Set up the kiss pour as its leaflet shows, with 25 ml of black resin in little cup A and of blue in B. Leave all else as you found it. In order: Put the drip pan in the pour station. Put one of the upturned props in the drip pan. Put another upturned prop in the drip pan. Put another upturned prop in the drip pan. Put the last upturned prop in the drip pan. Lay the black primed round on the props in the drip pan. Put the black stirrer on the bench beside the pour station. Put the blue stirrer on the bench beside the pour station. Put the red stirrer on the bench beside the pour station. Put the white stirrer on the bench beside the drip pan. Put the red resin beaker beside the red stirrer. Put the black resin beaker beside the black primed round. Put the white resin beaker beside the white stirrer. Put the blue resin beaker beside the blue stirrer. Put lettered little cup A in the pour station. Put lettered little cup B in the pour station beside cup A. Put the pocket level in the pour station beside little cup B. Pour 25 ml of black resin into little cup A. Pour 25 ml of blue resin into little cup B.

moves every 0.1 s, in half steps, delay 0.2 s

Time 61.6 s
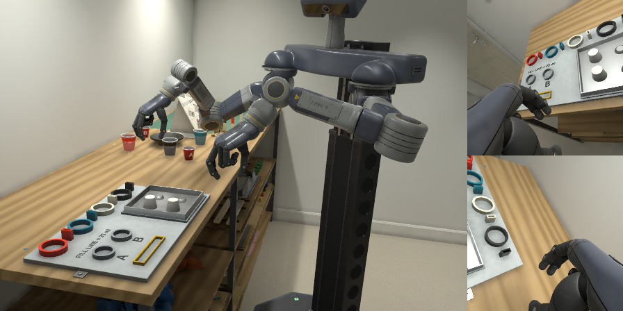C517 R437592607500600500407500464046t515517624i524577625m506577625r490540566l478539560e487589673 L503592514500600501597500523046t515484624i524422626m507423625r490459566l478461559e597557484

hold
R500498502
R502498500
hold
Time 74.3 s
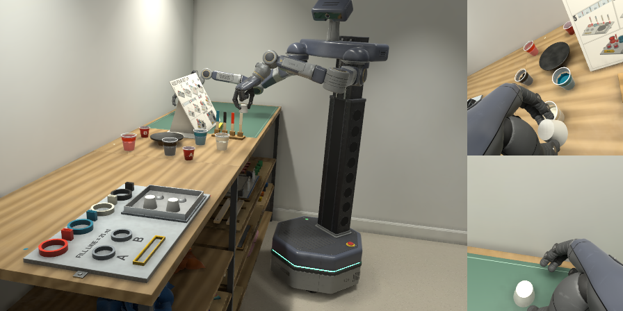C517 R431619887480588458410499543055t515512624i524582625m506582625r490540566l478539560e543587898 L519588733500600500598500522026t515477624i524435626m506435625r490458556l478458551e611552698

R496530483498500500500i500495500m500495500
R496528484t500503500i500495500m500495500
R500516492t500503500i500495500m500495500
Rt500503500i500495500m500495500
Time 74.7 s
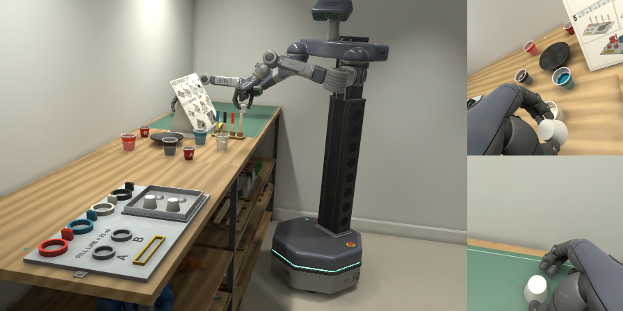C517 R429627882481588457409501542043t515518624i524576626m506576625r490540566l478539560e542589895 L519589732500600500598500522026t515477624i524435626m506435625r490458556l478458551e611552698

Rt500504500i500495500m500495500
R502496500i500494500m500495500
Rt500504500i500494500m500495500 Lt500488497r500499499
Rt500504500i500494500m500495500
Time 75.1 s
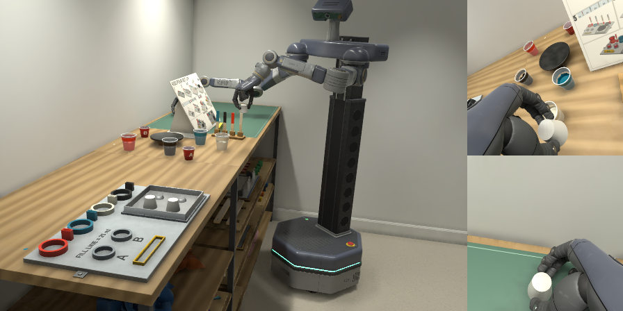C517 R429628882481588457409501542033t515521624i524570626m506570625r490540566l478539560e542590894 L519589732500600500598500522026t515477624i524435626m506435625r490458556l478458551e611552698

Rt500499500i500494500m500498500
R504498499t500502500i499498500
R504494501t501507499i499498499m500498499r500500499l501500499
R510474508500496500500t501511498m500497498r500500497l501500497
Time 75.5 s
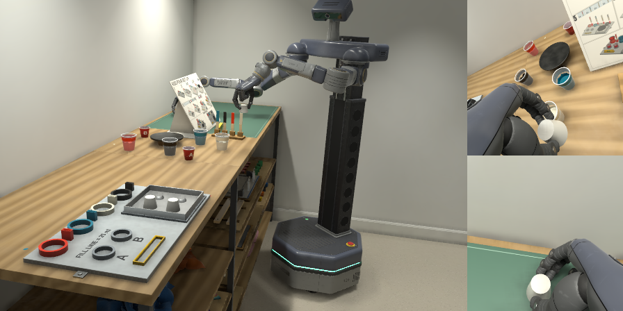C517 R429628882481588457409500542029t515521624i524564626m506566626r490540566l478539560e542590894 L519589732500600500598500522027t514477624i524435626m506435625r490457556l478458551e611552698

R520450516500494502500t501506499m500498499e510486524
R543426524500490502500t500506499i500497499r500500497
R569412530500488500500t500506499i499496499m500497499r500500497l500500498
R588408523500488500500t500508499i499495499m500496499l501500498
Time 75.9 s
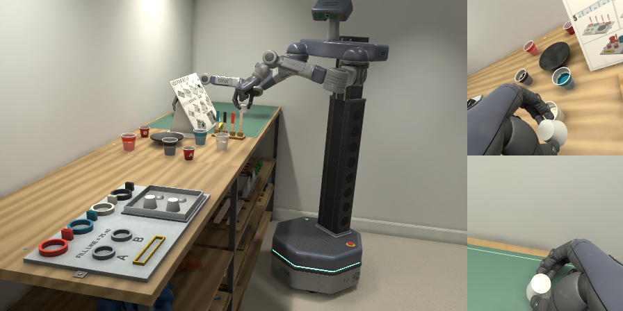C517 R431623883481588457408500540028t515524624i524566626m506567625r490540563l479539557e543588897 L519589732500600500598500522027t514477624i524435626m506435625r490457556l478458551e611552698

R601412508500488500500t501509498r500500497l501501498
R609422489500490498500t501510498i499495498m500495498r500501497l501501498e559504539
R613430474500492498500i499494498l500500498e558506533
R613440457500492498500t501510498r500501497l500500498e553512522
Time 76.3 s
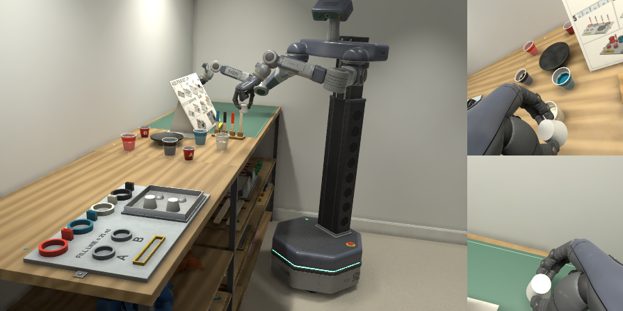C517 R448604888484588456405499532027t515523624i524565626m506566625r490540561l479539555e555589907 L519588733500600500598500521027t514477624i524435626m506435625r490457556l478458551e611552698

R610448444500492498500l500500498e542512512
R604456429500492498500e529518499
R598462414500492498500e508528484
R586470400r500501499l500501499e491522482
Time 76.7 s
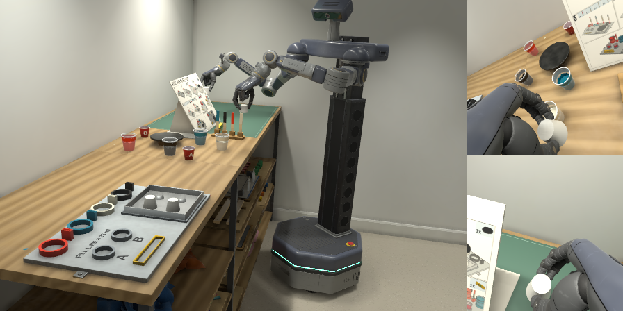C517 R475590878487589455404499527027t515524624i523565625m506566625r490541557l479540552e568593912 L519588732500600500598500522027t514477624i524435626m506435625r490457556l478458551e611552698

R573478389498494499500e480508486
R557484381e461496485
R543490374500496500500i500495499r499502499l500501500e443478485
R523498369500496500500e424468478
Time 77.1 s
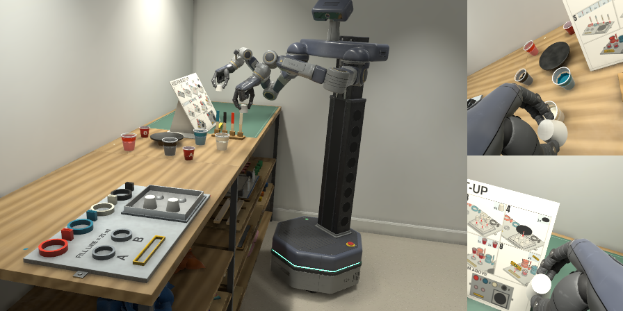C517 R492584856489588455403500523027t515524624i523565625m506566625r490542556l478541551e564595908 L519589732500600500598500522027t514477624i524435626m506435625r490457556l478458551e611552698

R508504368500496500500e411470458
R492508368e404470439
R480510371498498500500
R469512376498498500500
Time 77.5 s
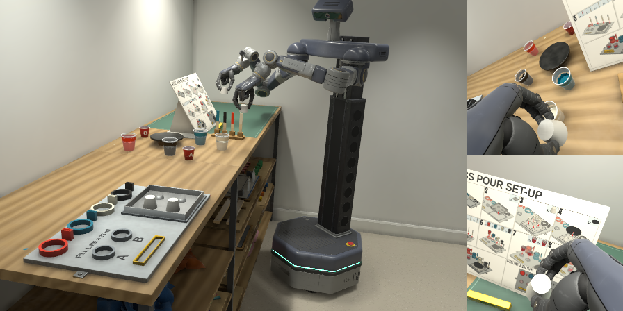C517 R496584831490589455402499521027t515524624i524565625m506566625r490543556l478542551e551590904 L519589732500600500598500522027t514477624i524435626m506435625r490457556l478458551e611552698

R462514382500498500500
R463512402e447476429
R469510427
R482504461 Lt502487498
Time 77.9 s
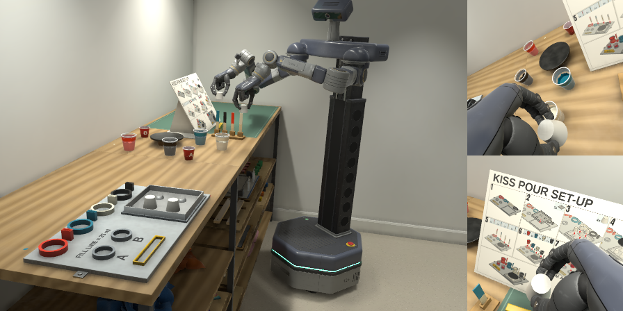C517 R489587803491589455402500519027t515524624i524565625m506566625r490543556l478542551e534585886 L519589732500600500598500521027t514477624i524435626m506435625r490457556l478458551e611552698

hold
hold
hold
hold
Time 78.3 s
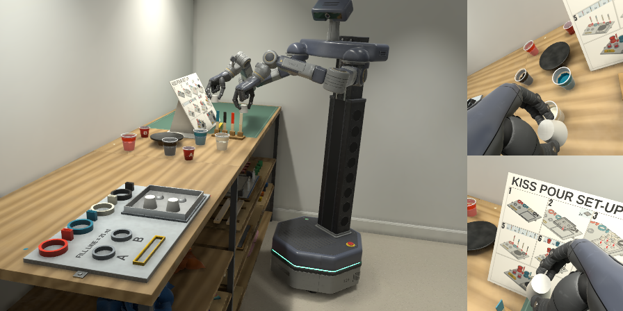C517 R485589793491589455402500519027t515524624i524565625m506566625r490543556l478542551e529583878 L519589732500600500598500522027t515477624i524435626m506435625r490457556l478458551e611552698

hold
R500500502
R500502502
hold
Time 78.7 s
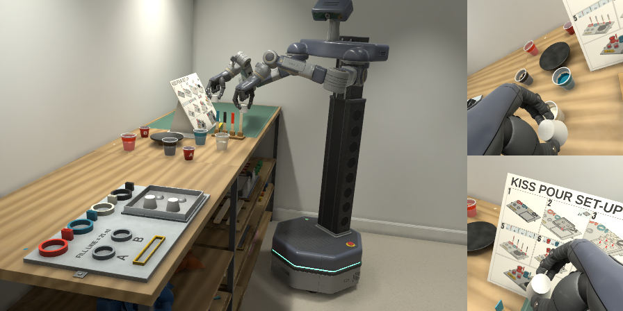C517 R485589793491589454402500519027t515524624i524565625m506566625r490543556l478542551e529583879 L519589732500600500598500522026t515477625i524435626m506435625r490457556l478458551e611552698

hold
hold
Re498490507
Re494474516
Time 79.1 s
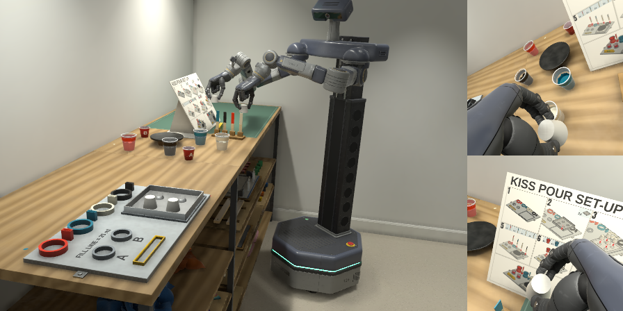C517 R484589793491589454402500519027t515524624i524565625m506566625r490543556l478542551e529583879 L519589732500600500598500522026t515477625i524435626m506435625r490457556l478458551e611552698

Re492464518
Re494470516
hold
hold
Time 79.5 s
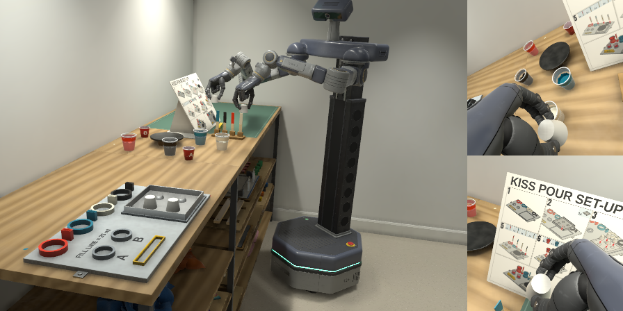C517 R484589793491589455402500519027t515524624i524565625m506566625r490543556l478542551e528578882 L519589732500600500598500522026t515477625i524435626m506435625r490457556l478458551e611552698

hold
B501502499
B506507497
Rt501511498m500496500 B513516493
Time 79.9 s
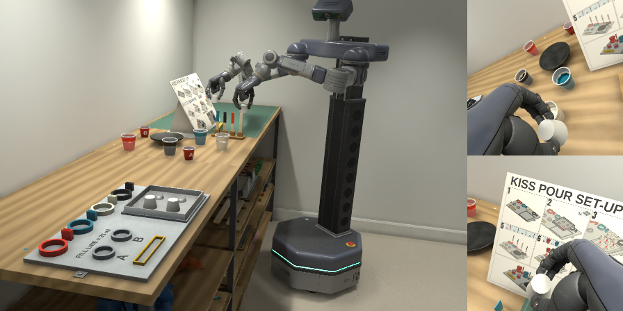C517 R484589793491589454402500519027t515524624i524565625m506566625r490543556l478542551e528576883 L519589732500600500598500521026t515477625i524435626m506435625r490457556l478458551e611552698

B521526489
B528535485
B534541483
B538545481
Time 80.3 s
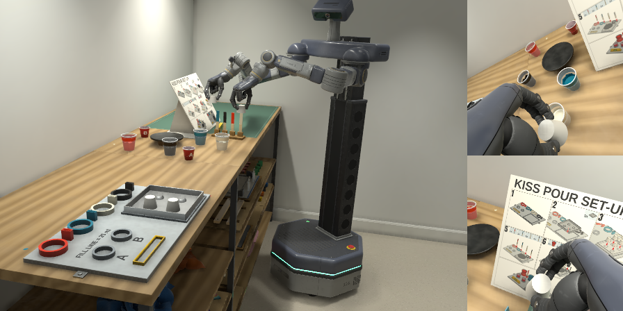C517 R482589787490588454402500522027t515524624i524565625m506566626r490543556l478542551e528576876 L515588726500600499598500519026t515477625i524435626m506435625r490457556l478458551e608552690

B540548479
B540549478
B539548479
B537544481
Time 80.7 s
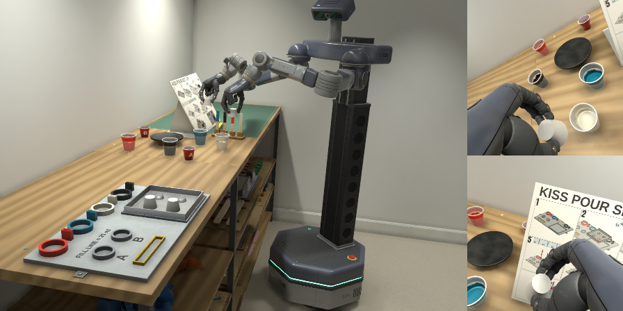C517 R475589768487589456404500528027t515524624i524565625m506566626r490543556l478542551e527577853 L504589704500600500599500512026t515477625i524435626m506435625r490457556l478458551e593552661

B533539483
B527533485
B521526489
B513517493
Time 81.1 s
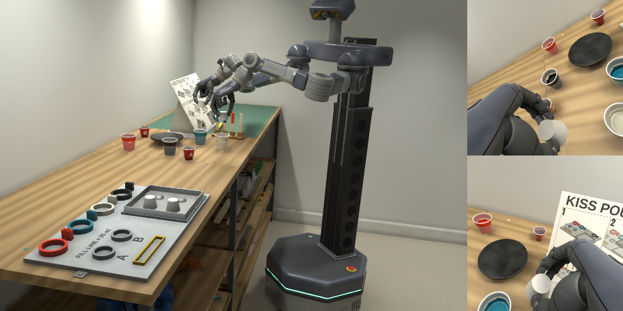C517 R469589753484589457406500534027t515524624i524565625m506566626r490543556l478542551e526577836 L494589688500600500600500507026t515477625i524435626m506435625r490457556l478458551e581552641

B506507497
B503505497
B507513495
B513525491
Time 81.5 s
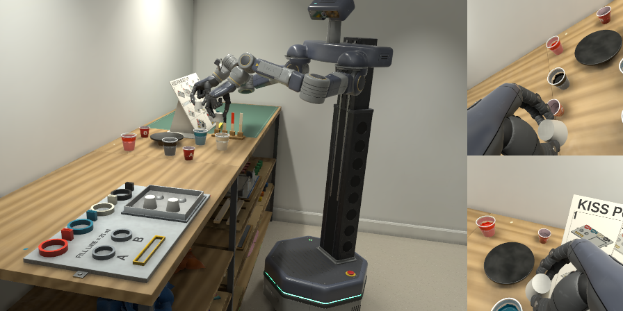C517 R468589750484589457406500535027t515524624i524565625m506566626r490543556l478542551e525577832 L492589684500600500600500505026t515477625i524435626m506435625r490457556l478458551e578552636

Rt502510498m500495498 B519535487
B524543484
B528550481
B530554479
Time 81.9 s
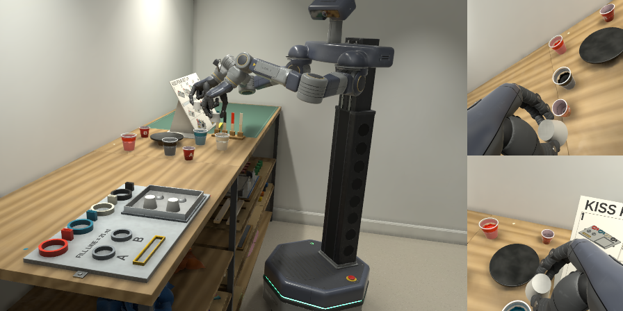C517 R466589742482588457407500538027t515524624i524565625m506566626r490543556l478542551e526576823 L488589676500600499600500502026t515477625i524435626m506435625r490457556l478458551e574552626

B531555478
B531554479
B530552480
B527549482
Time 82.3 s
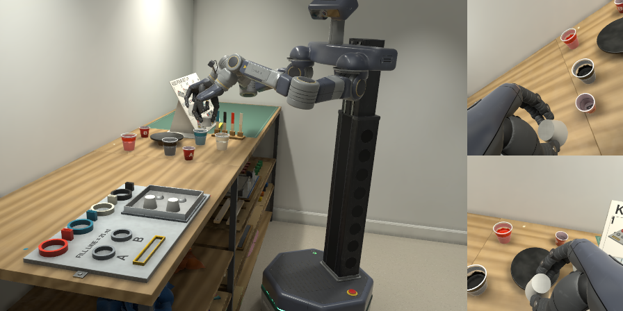C517 R462589725479589458410500544027t516524624i524565625m506566626r490543556l478542551e527577803 L480589657500600500600500496026t515477625i524435626m506435625r490457556l478458551e562552604

B523543484
B519534486
B514525490
B508515494
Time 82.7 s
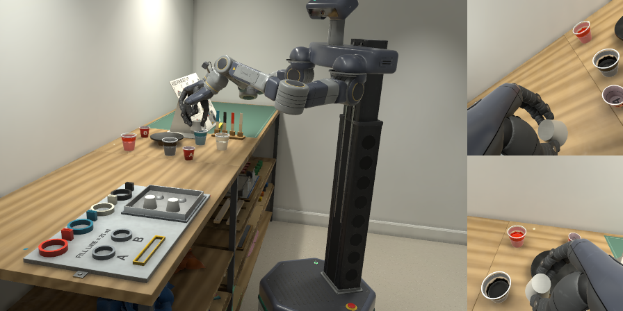C517 R457589708477589460413500549027t516524624i524565625m506566626r490543556l478542551e527577781 L471589640500600500599500490026t515477625i524435626m506435625r490457556l478458551e549552579

Rt500510497 B503507497
B503508497
B507517494
B512530490
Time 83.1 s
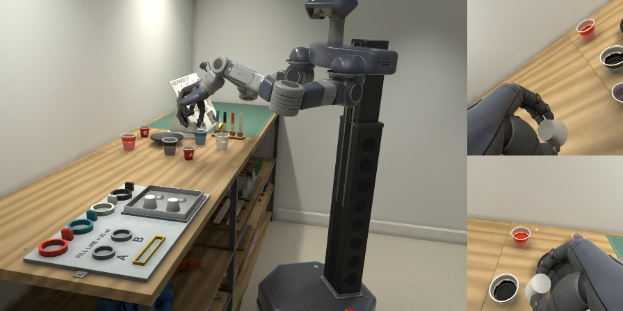C517 R457589707476588460413500550027t516524624i524565625m506566626r490543556l478542551e527577777 L469588638500600499599500489026t515477625i524435626m506435625r490457556l478458551e546552575

B515541486
B518550483
Lt500487497m500505498 B521555481
B523558480
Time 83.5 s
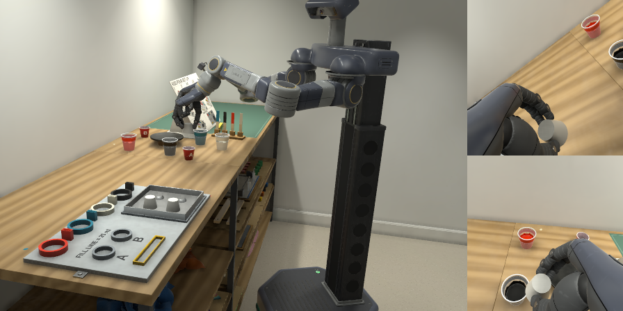C517 R455589697475588461415500553027t515524624i524565625m506566626r490543556l478542551e527576767 L465589628500600499599500485026t515477625i524435626m506435625r490457556l478458551e541552565

B523559480
B522557480
B521554481
B519548483
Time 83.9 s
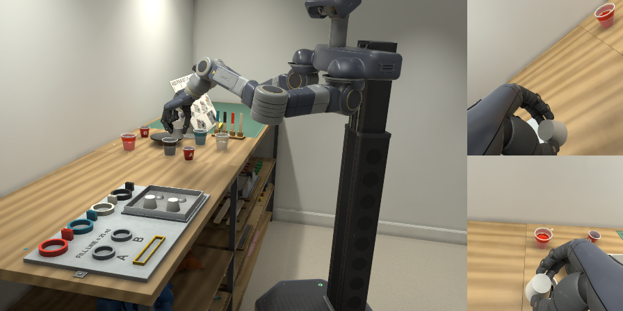C517 R452589679473589462419500558027t515524624i524565625m506566626r490543556l478542551e528577745 L458589610500600500598500479026t514477624i524435626m506435625r490457556l478458551e530552543

B515540486
B511531489
B507520493
B503508497
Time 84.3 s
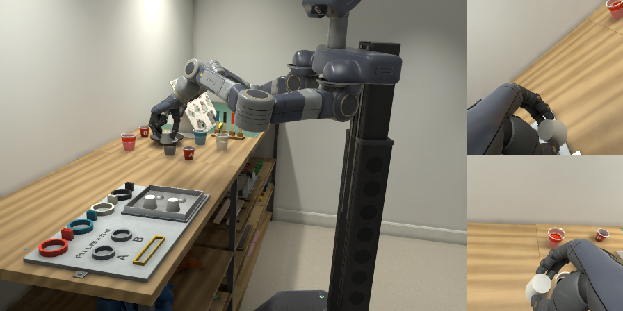C517 R448589664471589464422500562027t515524624i524565625m506566626r490543556l478542551e528577724 L451589594500600500597500474026t514477624i524435626m506435625r490457556l478458551e518552522

hold
hold
hold
hold
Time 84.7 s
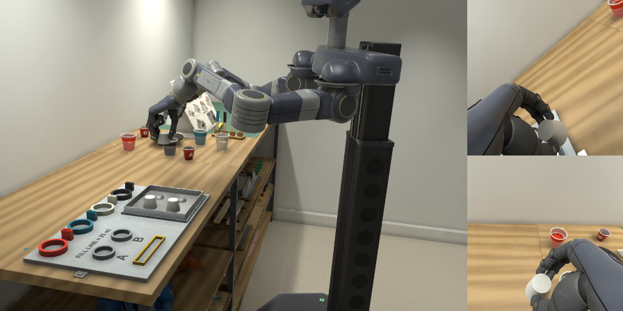C517 R448589664471588464422500563027t515524624i524565625m506566626r490543556l478542551e528577723 L451588594500600500596500474026t514477624i524435626m506435625r490457556l478458551e516552520

Lt502487497
hold
hold
hold
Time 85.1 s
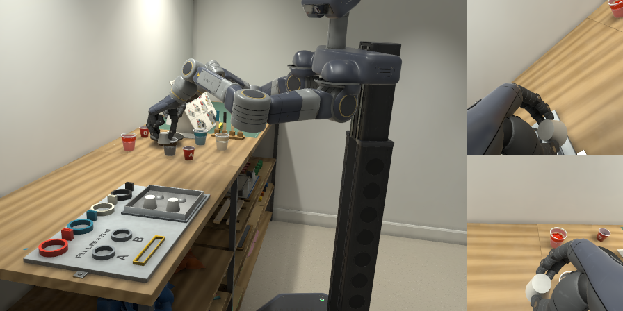C517 R448589663471589464422500563027t515524624i524565625m506566626r490543556l478542551e528577722 L450589593500600500596500474026t514477624i524435626m506435625r490457556l478458551e516552520

hold
R510498475500496500500 L503514479
R517498446500492500500 L503532456
R524498422502486500500e467494473 L504542433
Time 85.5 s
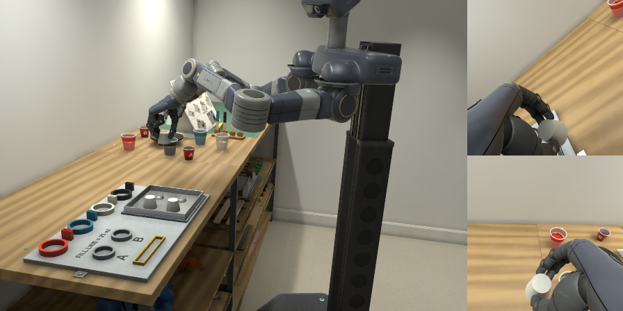C517 R448589663471589464422500562027t515524624i524565625m506566626r490543556l478542551e528577722 L450589593500600500596500474026t515477624i524435626m506435625r490457556l478458551e516552520

R527498409502480500500e461486468 L505546420
R530496404502474500500 L505550414500498500500
R530496404501472498500 L506554418e549534457
R528496404501472498500 L504562427e547532464
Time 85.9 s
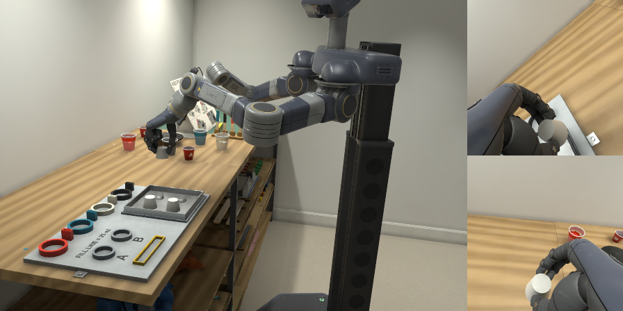C517 R454589643477589461413499550027t515524624i524565625m506566626r490543556l478542551e520575715 L451600576500600500597500474026t515477624i524435626m506435625r490457556l478458551e526561509

R528498404502472500500 L503568439
R530498406502474500500e463490451 L502566460500498500500
R529498408502478500500e463484450 L503556481
R524498424500484500500 L502532493
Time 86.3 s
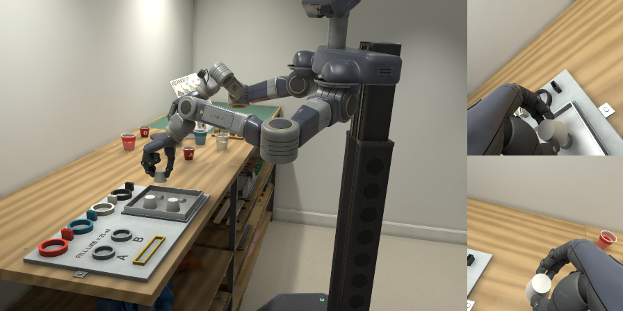C517 R460589624485590459406500533027t515524624i524565625m506566626r490543556l478542551e513574708 L451613563500600500597500475026t515477624i524435626m506435625r490457556l478458551e534566504

R520498441500488500500
R513496468 L502498501
hold
hold
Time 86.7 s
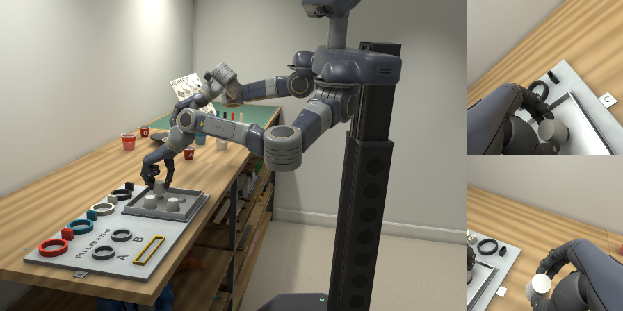C517 R464589609491590458402500522027t515524624i524565625m506566626r490543556l478542551e506571698 L451619562500600500597500475026t515477624i524435626m506435625r490457556l478458551e536571503

hold
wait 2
L503498503
R503500503
hold
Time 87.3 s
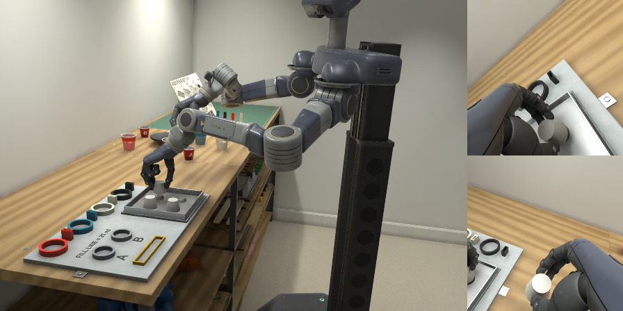C517 R464588608490590458402500522027t515524624i524565625m506566626r490543556l478542551e506571697 L451619562500600500597500475026t515477624i524435626m506435625r490457556l478458551e536571503

Rt500510498m499495497
L502498501
hold
L500504502500500502500
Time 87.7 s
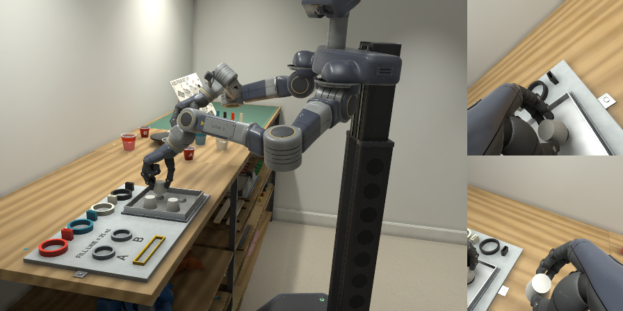C517 R465589609490590458402500522027t515524624i524565625m506566625r490543556l478542551e506571697 L451619562500600500597500475026t515477624i524435626m506435625r490457556l478458551e536571503

L498516500
L498524500
L499522502
L500516502
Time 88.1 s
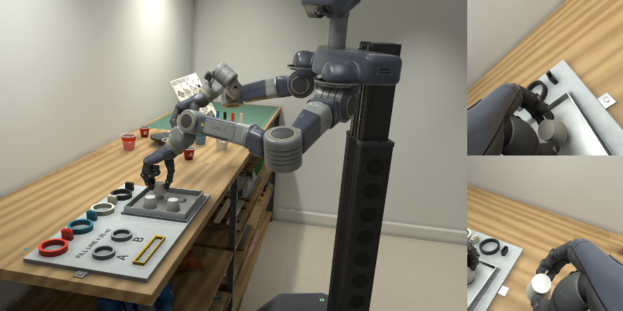C517 R465589609490590458402500522026t515524624i524565625m505566624r490543556l478542551e506571697 L451620562500600500597500475026t515477624i524435626m506435625r490457556l478458551e536572503

hold
hold
hold
Lt501493499i499504499m500502499
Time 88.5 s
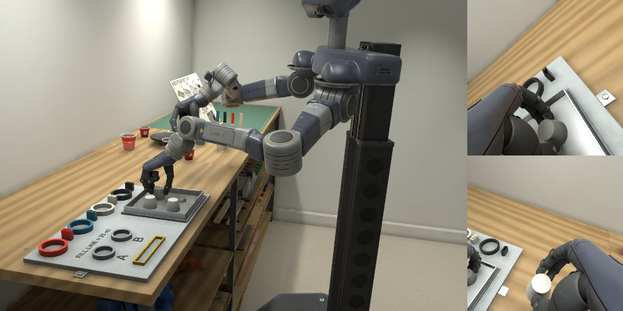C517 R465589609490590458402500522026t515524624i524565625m505566624r490543556l478542551e506571697 L451624562500600500597500475026t515477624i524435626m506435625r490457556l478458551e536574504

Lt499500500i500501500m500501500
Lt500502500i500498500m500499500
Lt500503500i500497500m500497500
Lt500503500i500496500m500496500
Lt500507500i500490500m500490500r500501502l500501501
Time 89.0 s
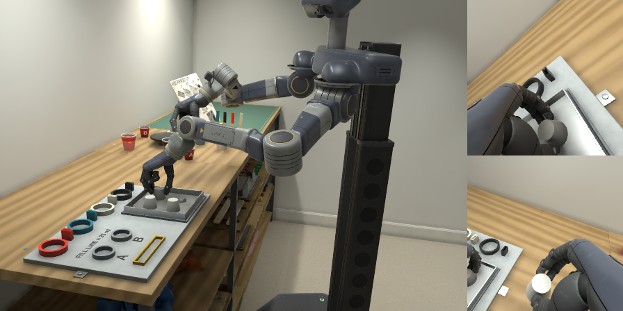C517 R465589609490590458402500522026t515524624i524565625m505566624r490543556l478542551e506571697 L451624562500600500597500475030t514479625i524434626m506434626r490457556l478458551e536574504

Lt500505500i500490500m500490500r500503503l500500503
Lt501503500r500502506l500501504
Lt501500500i500497500m500497500r500501504l501502506
Ri499494498m501496499 Lr500500503
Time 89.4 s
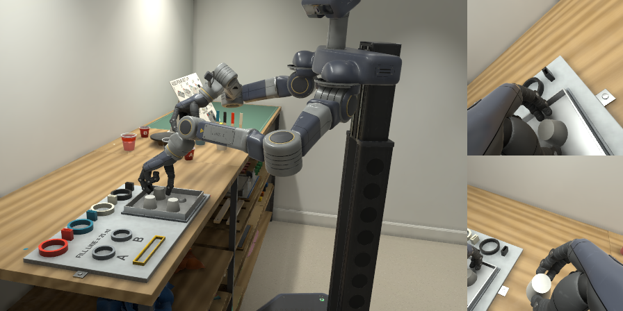C517 R465589609490590458402500522026t515524624i524565625m505566624r490543556l478542551e506571697 L451624562500600500597500475045t514484625i524424626m507424626r490459558l478459553e536574504

Lr500499504l500501502
Ll500500502
L502482500r500500502
Rt501506499i499496499m500497499 L504452499r500500502e495474495
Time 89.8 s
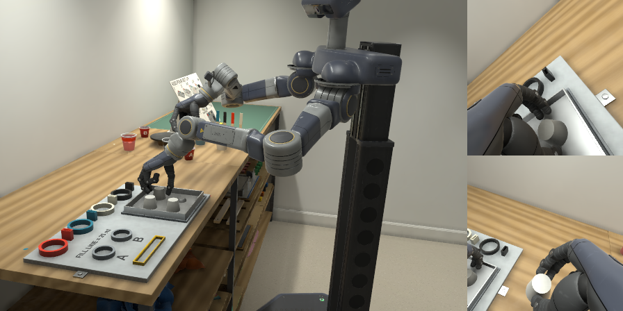C517 R465589609490590458402500522026t515524624i524565625m506566625r490543556l478542551e506571697 L451624562500600500597500475047t515484625i524422626m507423626r490459563l478461557e536574504

L516430488e504460484
R502498501 L532422471r500500501l501501501
L550428454500498500500
L562440443
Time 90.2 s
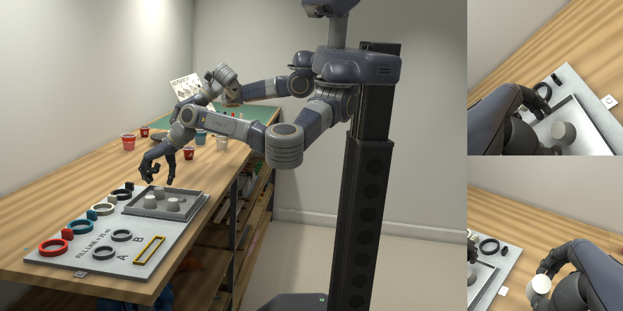C517 R464589609490590458402500522027t515523624i524565625m507566625r490543556l478542551e506571697 L453613560499600500597501475046t515484625i524422626m507423626r490459566l478460559e537569502

R503506487500504500500 L568452436501498498500e573484461
R505518464500508500500 L570460433e576484467
R509528436500516500500 L570466433500498498500e585490469
R512536415500524500500 L572470433e587496476
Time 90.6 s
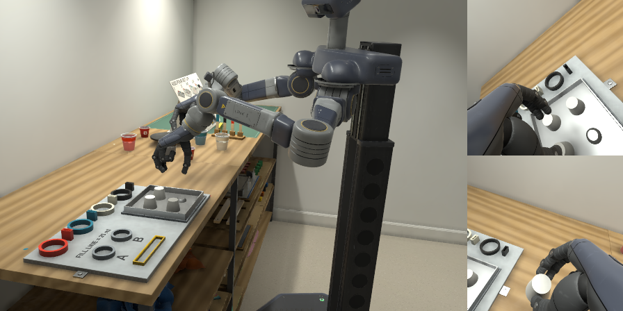C517 R465590605489590458403500525027t515523624i524565625m507566625r490543556l478542551e505571693 L468600546500600501597500477046t515484625i524422626m507423626r490459566l479461560e555564492

R513536402500530500500 L573474430500498500500e593502483
R514536398500532500500 L575476430e593504491
R515536402500534500500t502507499r500500501 L576480432500498498500e592508498
R516538405500536500500 L574484434500498498500e590510504
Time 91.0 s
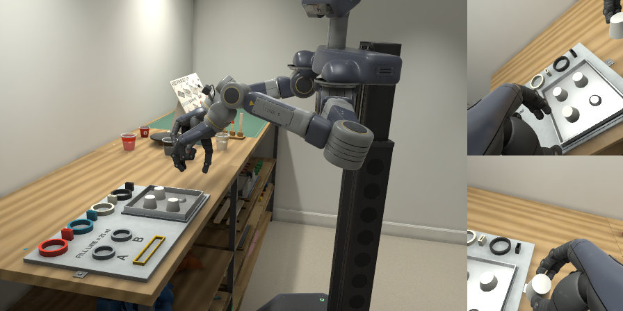C517 R466598587483590461409501542027t515523624i524565625m507566625r490543556l478542551e500572675 L482595532499600500598501478046t515484625i524422626m507423626r490459566l479461560e570563488

R515544412498538500500 L567488440e581510509
R513554419498538500500 L557492449
R509560436500532500500t501509498i499495499r500500499 L537496468
R507560461500524500500t501510498m499496499 L517498487
